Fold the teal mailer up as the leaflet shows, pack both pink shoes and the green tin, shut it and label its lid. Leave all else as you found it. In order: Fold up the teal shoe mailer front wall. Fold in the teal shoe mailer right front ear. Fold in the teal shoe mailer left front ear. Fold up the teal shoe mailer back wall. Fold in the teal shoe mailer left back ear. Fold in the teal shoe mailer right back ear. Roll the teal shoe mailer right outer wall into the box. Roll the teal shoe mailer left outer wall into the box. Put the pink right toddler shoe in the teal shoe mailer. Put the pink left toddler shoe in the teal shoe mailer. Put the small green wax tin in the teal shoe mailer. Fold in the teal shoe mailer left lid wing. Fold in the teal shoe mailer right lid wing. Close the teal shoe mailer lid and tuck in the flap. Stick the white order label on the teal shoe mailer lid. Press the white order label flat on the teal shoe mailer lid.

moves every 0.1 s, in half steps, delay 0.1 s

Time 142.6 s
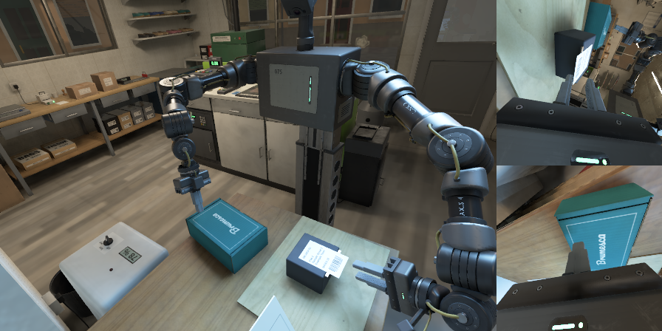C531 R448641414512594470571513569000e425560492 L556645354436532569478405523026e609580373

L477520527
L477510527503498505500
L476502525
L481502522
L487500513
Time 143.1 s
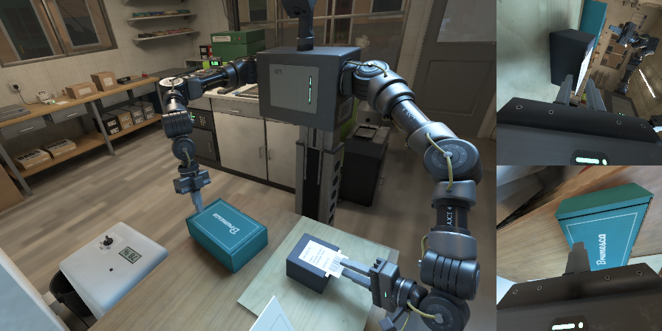C531 R448641414512594470571513569000e425560492 L550649360433524570484403518026e610584374

hold
hold
L500500500500500500474
hold
hold
hold
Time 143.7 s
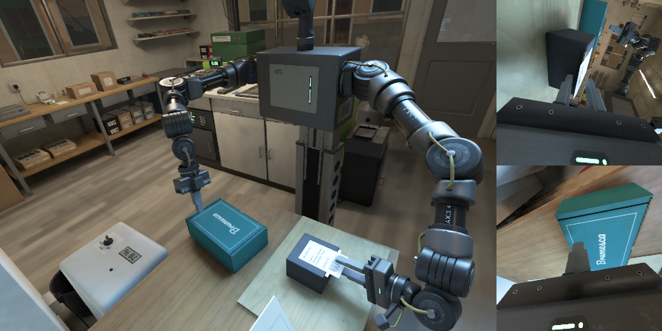C531 R448641414512594470571513569000e425560492 L549649362433524570484403518019e611584374

hold
hold
R499500498
hold
hold
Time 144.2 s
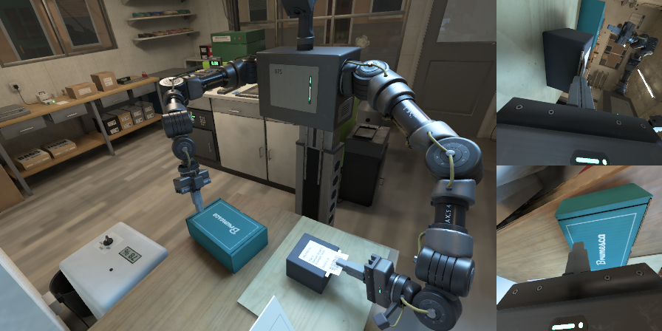C531 R448641414512594470571513569000e425560492 L548648362432523570485403517000e611584374

L502508499498500497500
hold
L502504499
L502492499495500496500
L502474499494500494500
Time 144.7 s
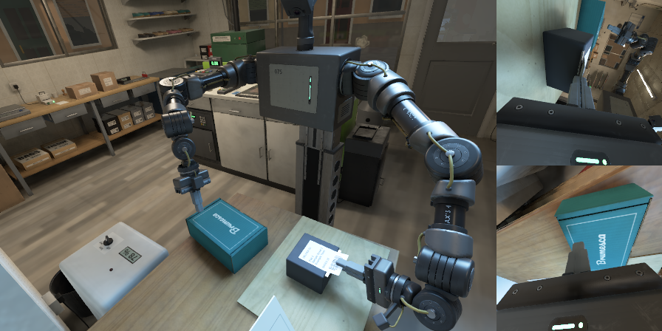C531 R448641414512594470571513569000e425560492 L548648362433523570484403516000e612583374

L502454499
L498444504
L488438508501500502500
L474440515502496503500
L444458527501490502500
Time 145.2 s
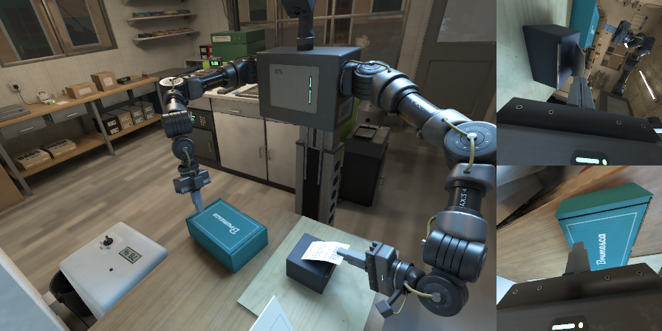C531 R448641414512594470571513569000e425560492 L548637363433526569482403518000e618574373

L421478540500486500500
L409490548500482500500
L406494550500480500500
L405496553500474500500e512532511
L408498553500470500500e510530512
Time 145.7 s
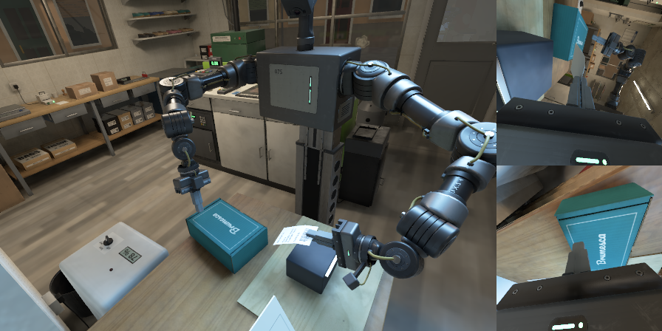C531 R448641414512594470571513569000e425560492 L527630373424525560480403516000e625578376

L412500556500464500500e508532512
L415500556500462500500
L418500557500460500500
L422500556500460500500
L427504553502460499500
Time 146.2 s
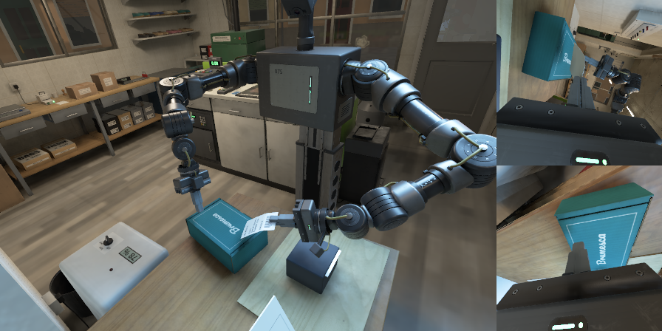C531 R448641414512594470571513569000e425560492 L502630389408526531475403508000e624589379

L432504550500462500500
L442504546500462500500
L449506543500462500500
L456506539500462500500e442568529
L458506537500460500500e434578538
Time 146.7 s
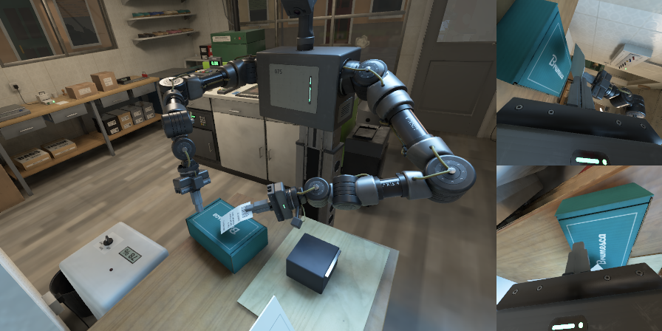C531 R448641414512594470571513569000e425560492 L486631401404526497474403499000e611605384

L461508535500460500500
L464510533500462500500
L468508531499462498500
L469508533499462498500
L472508533500462500500
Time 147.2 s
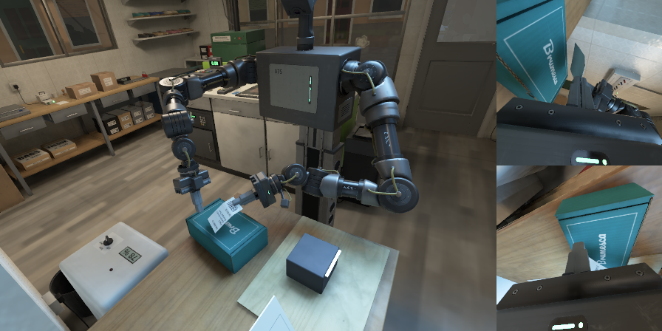C531 R448641413512594470571513569000e425560492 L477632410409527467475404491000e595625399

L475510531499464498500
L481508522499470498500
L489506512499480498500e450528588
L496502505499488498500
R502500499 L500502500
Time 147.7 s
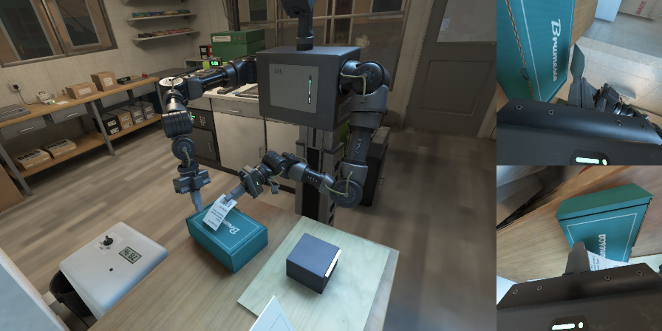C531 R448641414512594470571513569000e425560492 L471634417422528444477404483000e574643432

hold
hold
L495514496
R502500499 L493528493
R512502490 L495532496
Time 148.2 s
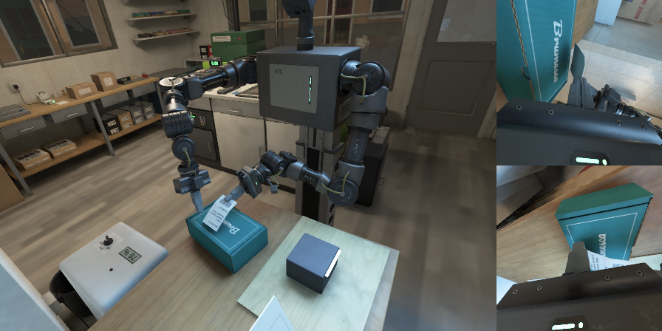C531 R448641414512594470571513569000e425560492 L470635416423528443477404483000e574643432

R523506477 L501530502
R538508463 L508526504
R545510456 L510524508
R540514462 L510520508
R526518474 L507516507
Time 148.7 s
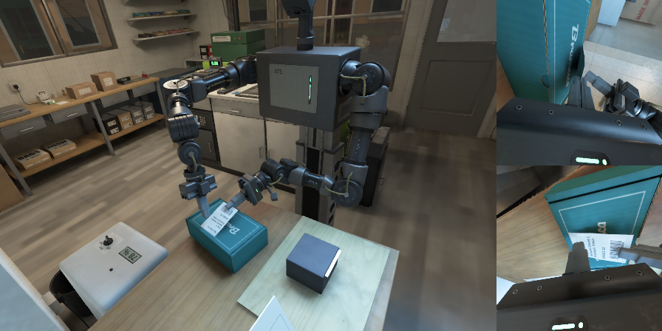C531 R456643405513595470571513569000e433563483 L471644417423528443477404483000e578644432

R511520488 L503510505
R505524497 L501504504
R502524499
R502520499
R500512500500498500500
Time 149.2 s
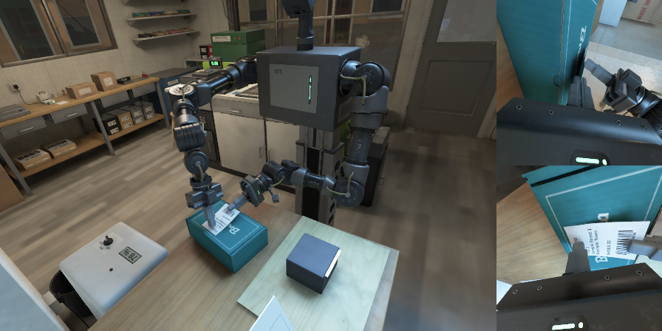C531 R459649403512594470571513569000e436567481 L472645418423528443477404484000e579645433

hold
hold
L500500500500500500510
L500500500500500500509
hold
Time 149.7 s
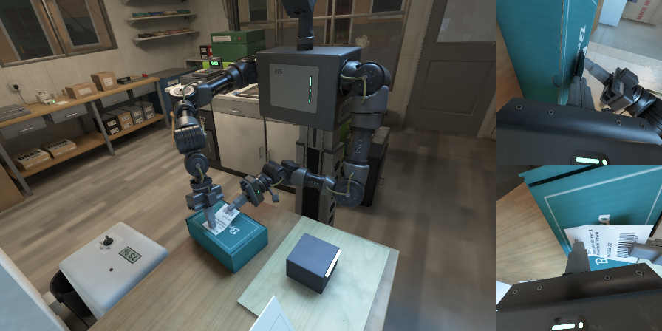C531 R459649403513594470570513570000e436567481 L472645418423528443477404483010e579645433

hold
L503500501
L512498507
L522494515502500499500
L527492518502500496500
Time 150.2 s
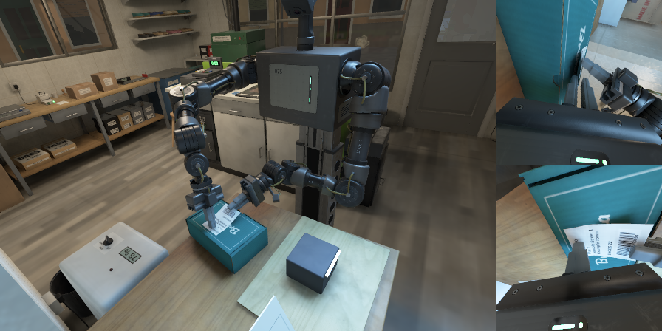C531 R459649403513594470570513570000e436567481 L474645419423528443477404483008e581645434

R500500500 L529492515502502496500e525512527
R502486503 L536490496504510495500e547504491
R508472509 L546484475504518495500e569482430
R528474525 L552476456502528496500
R545484542e479490519 L555472449503534493517
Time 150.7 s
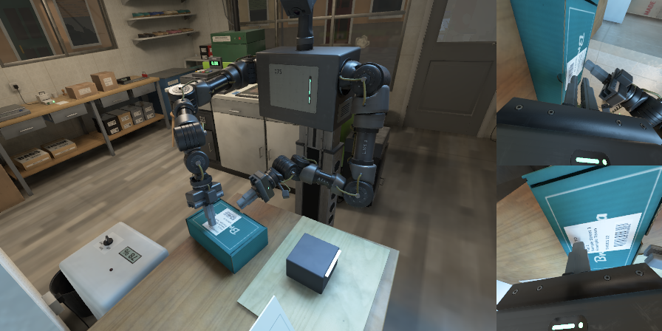C531 R460646404513594470570513570000e434564482 L483642418419533452472406483008e595642422

R549496549e478496524 L546468453502538492500
R543502543 L532468462502538492532
R528514532 L525470465501538490500
R514520517 L521472467502538489525
R504524507 L521470467502540489500
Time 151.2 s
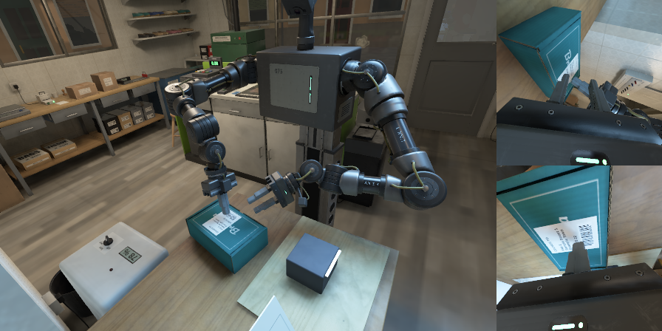C531 R471646415512594470570513570000e431566486 L493633406410539480461408494047e614604384

R504522502 L522470468502540489517
R503514501 L522468468502538489500
L521468467502538492516
L520468468502536492500
L519470471502534492505
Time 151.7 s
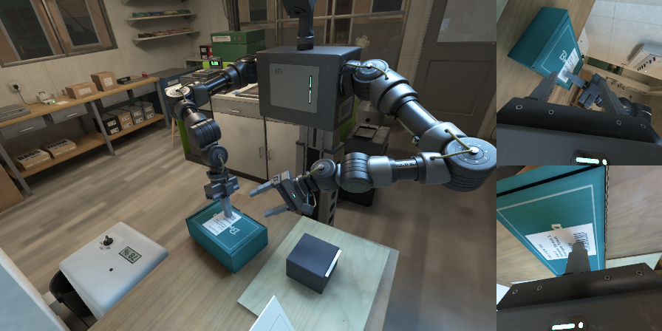C531 R471650415513594470570513570000e431568486 L499625398412546512454411508086e621582376

L513476477500526493500
L509484485499518496500
L504492492501510497500
hold
hold
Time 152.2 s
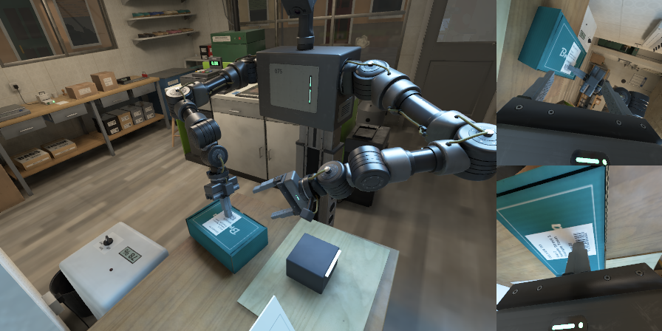C531 R471650415513594470570513570000e431568486 L502620394418550528452414516090e621576374

hold
hold
R498502501
R498504501
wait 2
R498490501
R497474502500500500540
R490456507500500500540
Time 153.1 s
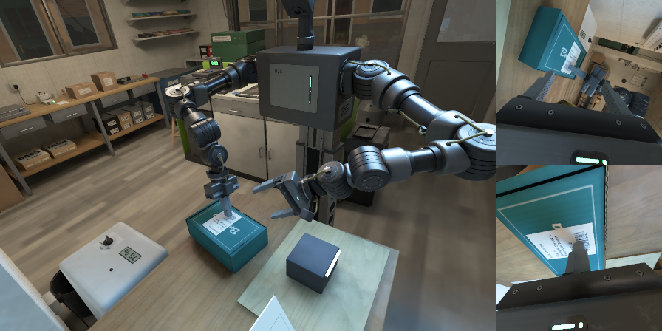C531 R471648415513594470570513570002e430567486 L501620394418550528452414516090e621576374

R480446513500500500540 L501498502
R464440521500500500540
R450438526500500500540
R447438528500500500540e465450542
R453446526500500500531 Le499496498
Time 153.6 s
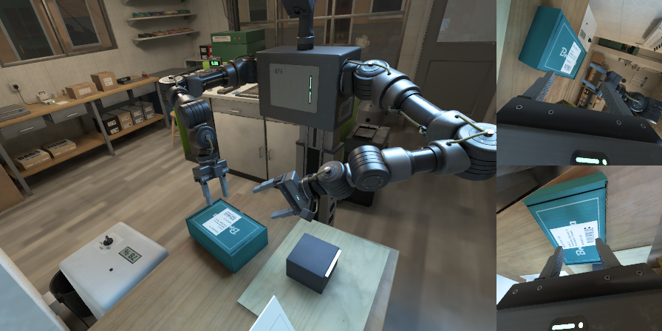C531 R461632421513594469570513570074e423556494 L501620394418550528452414516090e621577374

R463458520
R477472513
R490488507
hold
R500500500
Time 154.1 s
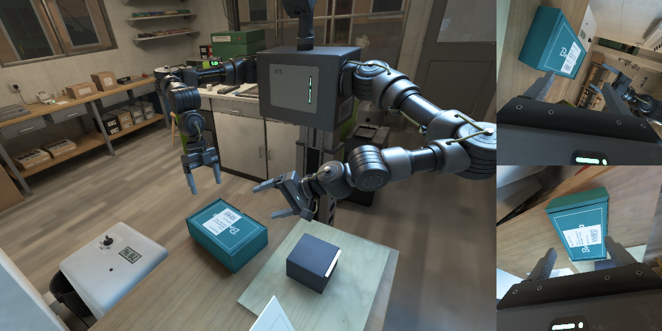C531 R455625424512594470570513570090e420551499 L501620394418550528452414516090e621576374

R500500500
hold
hold
hold
hold
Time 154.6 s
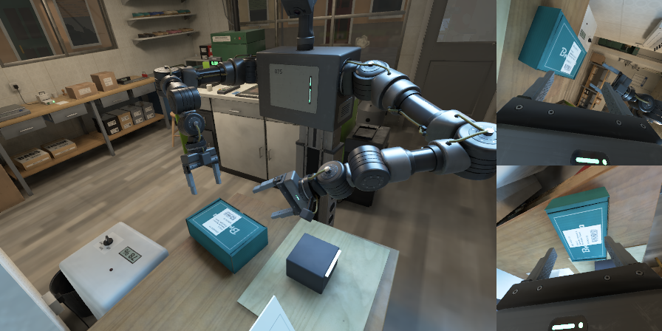C531 R455625424512594470570513570090e420551499 L501620394418550528452414516090e621576374

hold
hold
hold
hold
hold
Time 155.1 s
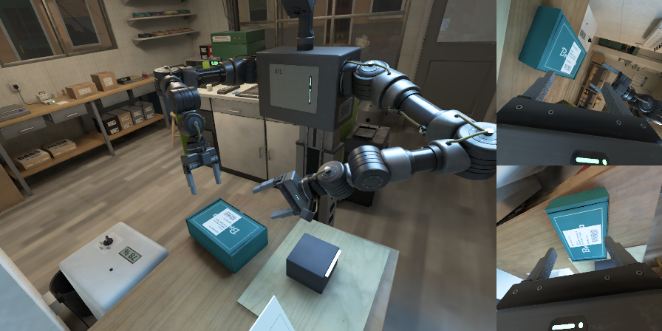C531 R455625424512594470570513570090e420551499 L501620394418550528452414516090e621576374

done
